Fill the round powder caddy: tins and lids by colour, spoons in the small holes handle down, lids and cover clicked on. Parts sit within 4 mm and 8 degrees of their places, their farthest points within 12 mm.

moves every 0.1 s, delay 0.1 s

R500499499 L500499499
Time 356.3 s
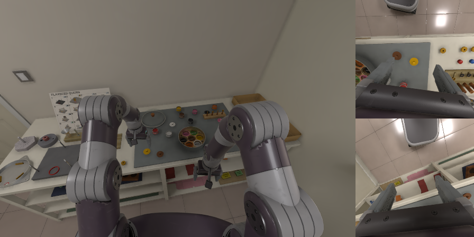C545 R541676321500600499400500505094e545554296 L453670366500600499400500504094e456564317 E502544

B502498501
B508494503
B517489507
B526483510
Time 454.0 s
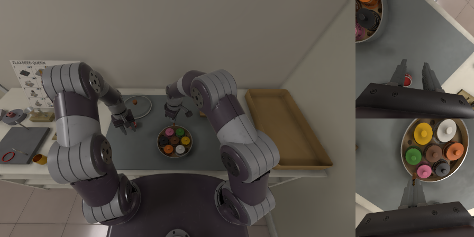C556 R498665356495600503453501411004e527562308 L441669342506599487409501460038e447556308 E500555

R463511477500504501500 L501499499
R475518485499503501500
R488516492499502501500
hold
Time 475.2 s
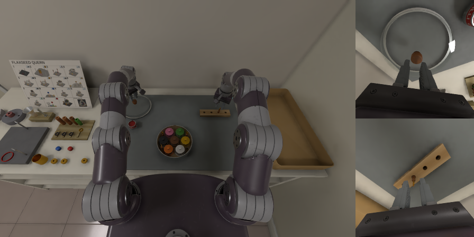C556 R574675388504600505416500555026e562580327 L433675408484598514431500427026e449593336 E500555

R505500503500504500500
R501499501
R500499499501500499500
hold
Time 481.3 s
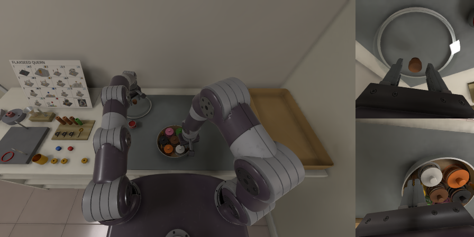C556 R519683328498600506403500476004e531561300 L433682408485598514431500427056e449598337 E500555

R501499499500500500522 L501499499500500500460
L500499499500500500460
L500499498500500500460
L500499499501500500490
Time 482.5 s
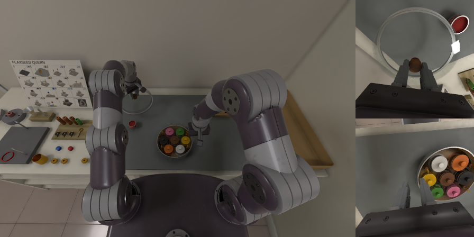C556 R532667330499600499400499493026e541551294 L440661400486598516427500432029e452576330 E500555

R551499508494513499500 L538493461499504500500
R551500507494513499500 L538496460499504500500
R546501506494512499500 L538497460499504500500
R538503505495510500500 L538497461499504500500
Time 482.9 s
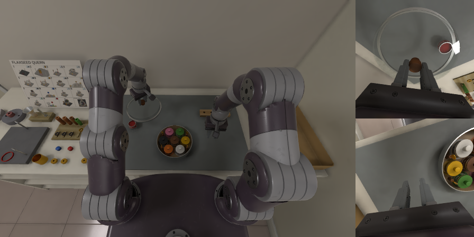C556 R553667333498599490401499512026e551552298 L455659384487598517423500436029e460561320 E500555

R526503503497507500500 L538498460499504500500
R512501501 L538498460499504500500
L538497460499504500500
L537497460500504500500
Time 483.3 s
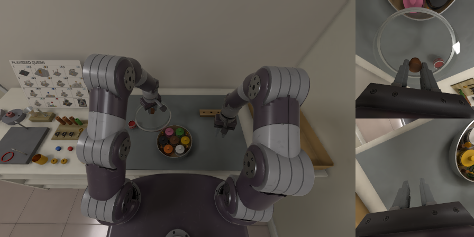C556 R561668334496599486402499520026e557554302 L471659368487598517419500441029e467553312 E500555

R500500499 L538498460500505499500
L537499461499505499500
L538499461499504500500
L538500461500504500500
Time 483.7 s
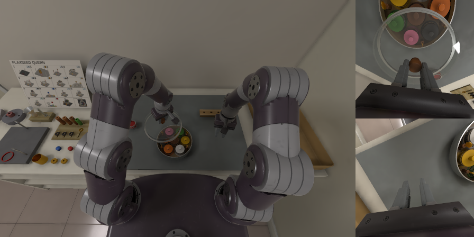C556 R561668335497599486402500520026e557554302 L486659352489598518416500446029e475548303 E500555

L534502464500504500500
L527505470500503500500
L517505480499502500500
L508502491
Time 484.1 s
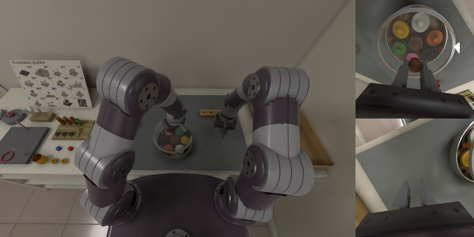C556 R561668335497599486402500520026e557554303 L499661339489598519413500450029e483547297 E500555

hold
hold
hold
hold
hold
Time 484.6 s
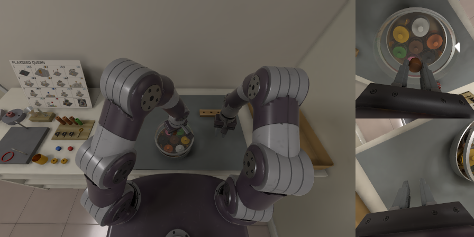C556 R561668335497599486402500520026e557554302 L500662338489598518413499451029e484547296 E500555

R498499499 L499498498
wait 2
L499497499
hold
L499499499
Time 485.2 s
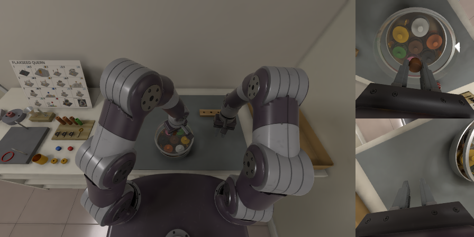C556 R561668335497599486402500520026e557554302 L500662338489598518413499451029e484547296 E500555

L499506499
L499514499
L500517499
L500515499
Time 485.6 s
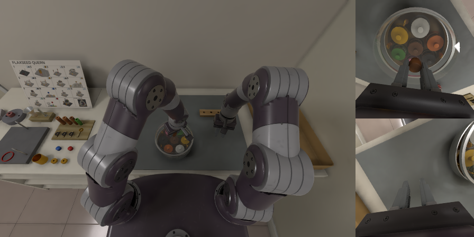C556 R561668335497599486402500520026e557554302 L500667338489598518413499451029e486549298 E500555

L499511498
L499507498
L500505498
L500504498
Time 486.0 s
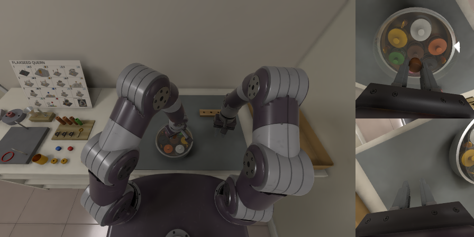C556 R561668335497599486402500520026e557554302 L500672338489598518413499451029e488553301 E500555

L499503499
L499504499
L499509499
L498513500
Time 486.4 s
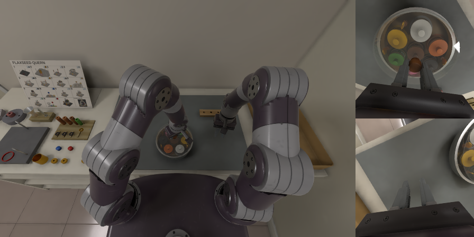C556 R561668335497599487402500520026e557554303 L500673338489598518413499451029e489554303 E500555

R500499500 L498515500
L498515500
L499509500
L499502499
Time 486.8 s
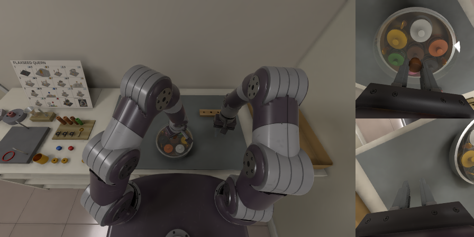C556 R561668335497599487402500520026e557554304 L500673339489598519413499451029e489555304 E500555

L499501499
L499500499
hold
hold
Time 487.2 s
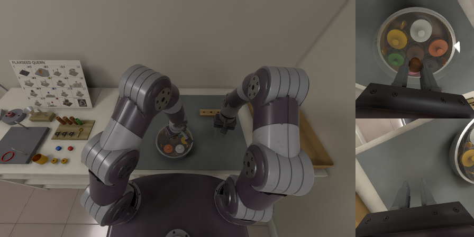C556 R561668335497599486402500520026e557554303 L500673338489598518413499451029e488554302 E500555

L499498499500500500500
hold
hold
hold
L499499499500500500527
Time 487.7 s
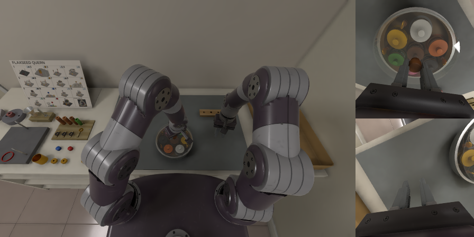C556 R561668335497599486402500520026e557554302 L500673338489598518413499451029e488554302 E500555

hold
hold
hold
hold
L499491499
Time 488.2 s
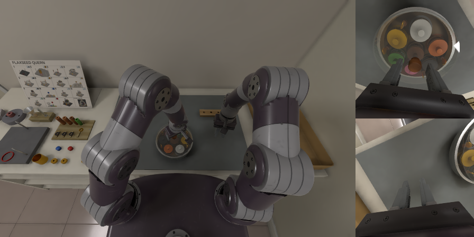C556 R561668335497599486402500520026e557554302 L500673338489598518413499451056e488554302 E500555

L497481500499500500500
L485480509498500499500
L470485519496500498500
L459491526495500497500
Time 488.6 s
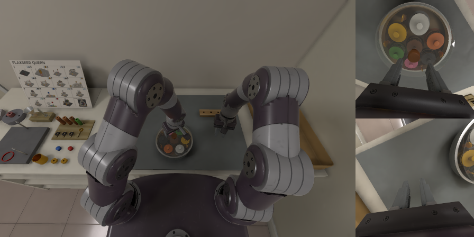C556 R561668335497599486402499520026e557554303 L496667341490598516413499451056e484551301 E500555

L456496528495501497500
L457498528495501497500
L457499528495500497500
L457500528495500498500
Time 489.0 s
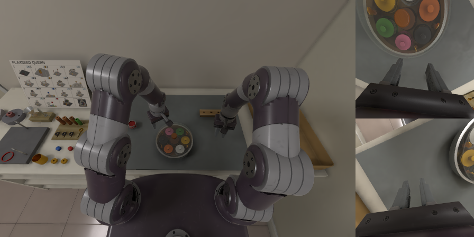C556 R561668335497599486402500520026e557554302 L478665353495600508413500451056e472551307 E500555

L457502528496500498500
L462505523496500498500
L470507518497500498500
L483506511
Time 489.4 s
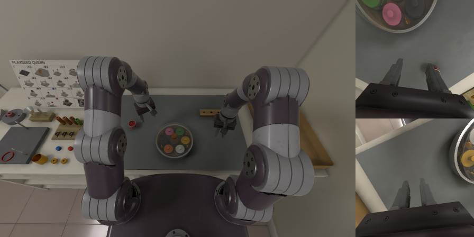C556 R561668335497599486402500520026e557554302 L462667363500600501413500451056e461556316 E500555

L494502503
hold
hold
hold
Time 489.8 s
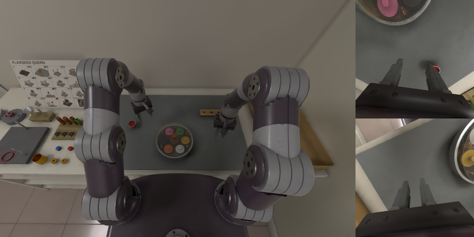C556 R561668335497599486402500520026e557554302 L459668365500600500413500451056e458559318 E500555

hold
L500500500
hold
hold
hold
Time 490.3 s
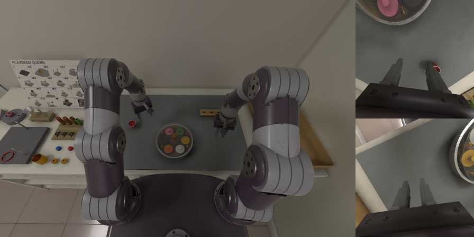C556 R561668335497599486402500520026e557554302 L459668366500600500413500451056e459559318 E500555

hold
hold
hold
hold
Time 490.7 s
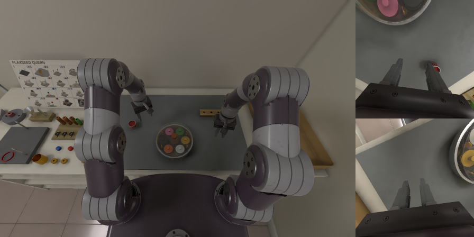C556 R561668335497599486402500520026e557554302 L459668366500600500413500451056e459559318 E500555

hold
hold
hold
hold
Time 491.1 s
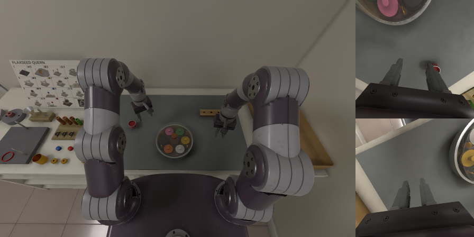C556 R561668335497599486402500520026e557554302 L459668366500600500413500451056e459559318 E500555

done
